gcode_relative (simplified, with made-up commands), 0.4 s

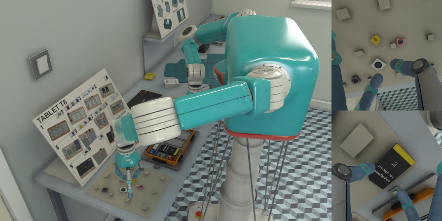R 241 -156 51, 1 0 -100, 23 97 0, 47, tips 0 -30 123, 95 0 110, 0 30 123, -95 0 110. L 433 279 67, -1 -1 -100, -96 -27 1, 19, tips 0 16 123, 90 0 114, 0 -16 123, -96 0 109. Base. Camera 195 958 837, 13 -81 -57, -99 -15 -1

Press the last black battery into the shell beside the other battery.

T1 G91 G1 X-0.7 Y-2.8 Z-3.5 A-0.1 B0.4 C1.2 S46.4
T2 G91 G1 X0.0 Y0.0 Z0.0 A0.0 B0.0 C0.0 S19.2
